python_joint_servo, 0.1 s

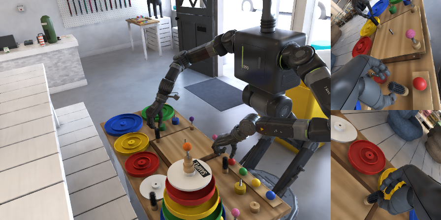R joints 55 52 -72 102 41 -55 45, 510 -218 120, 0 0 -100, 98 22 0, 15, tips 15 32 125, 24 61 126, 6 61 125, -10 40 66, -21 39 60. L joints 50 62 -80 124 55 -42 7, 335 148 104, 0 -1 -100, -51 86 -1, 39, tips 15 -20 124, 24 -74 125, 6 -74 125, -10 -40 66, -21 -39 60. Torso joints 318. Base. Camera 890 879 845, -33 -81 -48, -90 42 -10
right.servo_j([0.963, 0.902, -1.249, 1.786, 0.720, -0.960, 0.781])
right.gripper.move(0.015)
right.move_thumb(0.015, 0.032, 0.125)
right.move_index(0.024, 0.061, 0.126)
right.move_middle(0.006, 0.061, 0.125)
right.move_ring(-0.010, 0.040, 0.066)
right.move_little(-0.021, 0.039, 0.060)
left.servo_j([0.872, 1.082, -1.397, 2.169, 0.956, -0.728, 0.118])
left.gripper.move(0.039)
left.move_thumb(0.015, -0.020, 0.124)
left.move_index(0.024, -0.074, 0.125)
left.move_middle(0.006, -0.074, 0.125)
left.move_ring(-0.010, -0.040, 0.066)
left.move_little(-0.021, -0.039, 0.060)
torso.move(0.318)
base.move(0.000, 0.000, 0.000)

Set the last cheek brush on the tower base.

right.servo_j([0.952, 0.898, -1.252, 1.776, 0.710, -0.948, 0.782])
right.gripper.move(0.005)
right.move_thumb(0.015, 0.037, 0.125)
right.move_index(0.024, 0.055, 0.126)
right.move_middle(0.006, 0.057, 0.125)
right.move_ring(-0.010, 0.041, 0.065)
right.move_little(-0.021, 0.039, 0.059)
left.move_thumb(0.015, -0.019, 0.124)
